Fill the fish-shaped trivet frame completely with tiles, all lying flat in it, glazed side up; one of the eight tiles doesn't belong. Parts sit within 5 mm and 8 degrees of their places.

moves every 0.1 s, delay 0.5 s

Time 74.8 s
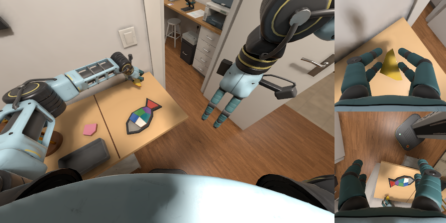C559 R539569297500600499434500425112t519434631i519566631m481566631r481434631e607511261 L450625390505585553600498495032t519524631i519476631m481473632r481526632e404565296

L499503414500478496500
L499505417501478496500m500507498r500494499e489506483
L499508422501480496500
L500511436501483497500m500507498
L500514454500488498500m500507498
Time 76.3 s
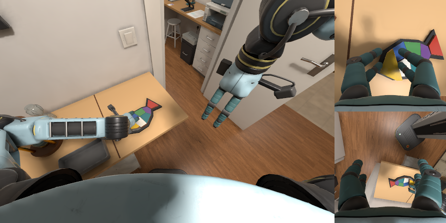C559 R539569297500600500434500425112t519434631i519566631m481566631r481434631e606511262 L448629314481584551580483558032t519524631i519476631m481475631r481526631e384571274

L497505502491503492500r500490498
L498506500493503494500
L499506499496501496500m500510498
L500506498498501498500
L501507498500502499500r500490498
L501507499500502500500
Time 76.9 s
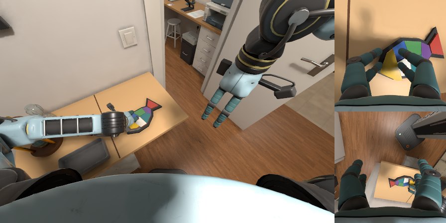C559 R539569297500600500434500425112t519434631i519566631m481566631r481434631e606511262 L448630315487588546580482557032t519524631i519476631m481475631r481526631e382569272

L500506500500500500500m500511498
L500504501r500489498
L500502500
hold
Lr500489497
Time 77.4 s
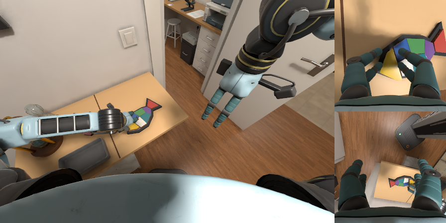C559 R539569297500600500434500425112t519434631i519566631m481566631r481434631e607511262 L448633315492590542581481556032t519524631i519476631m481475631r481525631e380568270

Lm500511497
hold
Lm500512497
L500500500r500488496
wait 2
Lt500508500i500493500m500504498r500495497
Lt500512500i500489500m500498498r500501498
Lm500496498r500503498
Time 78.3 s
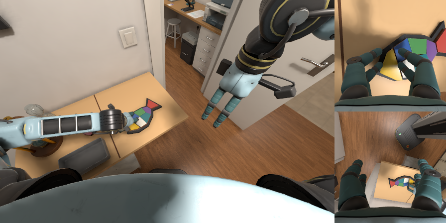C559 R539569297500600500434500425112t519434631i519566631m481566631r481434631e607511262 L448634315492590542580481556032t519524631i519476631m481475631r481525632e381569270

Li500493500m500495499r500505499
Lm500494500r500507500
Lm500493501r500507501
Lm500494501r500506501
Lm500494501r500504501
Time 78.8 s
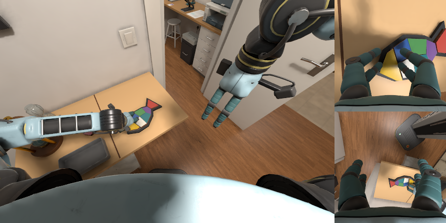C559 R539569297500600500434500425112t519434631i519566631m481566631r481434631e606511262 L448634316492591542580481557043t519530631i519471631m481474631r481526630e381569270

Lm500497501r500502501
hold
hold
L499490499497500500500
L497478499492500499500m500501500
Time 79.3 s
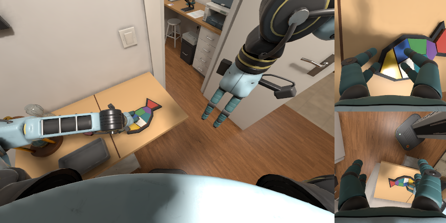C559 R539569297500600500434500425112t519434631i519566631m481566631r481434631e606511262 L448634316492590542580481556055t519536631i519465631m481467630r481533630e381569270

L492460498485500497500
L486445496479500496500
L481435493475500495500
L480432491475500494500
L483441491478500495500
L487455493483500496500
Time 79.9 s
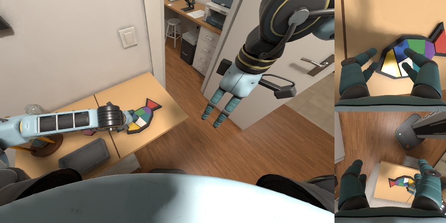C559 R539569297500600500434500425112t519434631i519566631m481566631r481434631e607511262 L447630316492592537580484557055t519536631i519464631m481464631r481536631e380567270

L492473495
hold
L499495498498500500500
L500498499
hold
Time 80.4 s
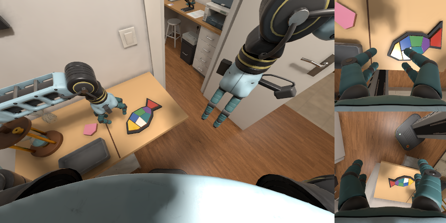C559 R539569297500600500434500425112t519434631i519566631m481566631r481434631e607511262 L440606313498600507579497561055t519536631i519464631m481464631r481536631e377557267

hold
hold
hold
hold
hold
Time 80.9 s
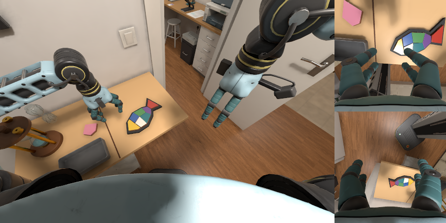C559 R539569297500600500434500425112t519434631i519566631m481566631r481434631e607511262 L438602312500600500579500561055t519536631i519464631m481464631r481536631e377555267

hold
hold
hold
hold
hold
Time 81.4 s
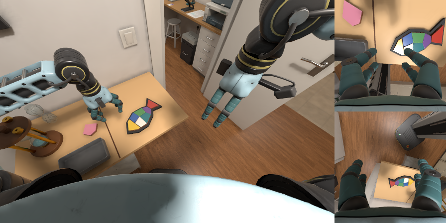C559 R539569297500600500434500425112t519434631i519566631m481566631r481434631e607511262 L438602312500600500579500561055t519536631i519464631m481464631r481536631e377555267

hold
hold
hold
hold
hold
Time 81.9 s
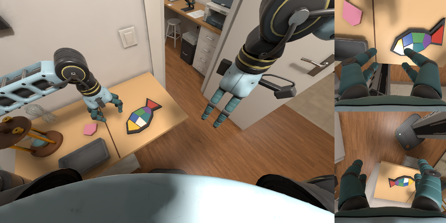C559 R539569297500600500434500425112t519434631i519566631m481566631r481434631e607511262 L438602312500600500579500561055t519536631i519464631m481464631r481536631e377555267

done
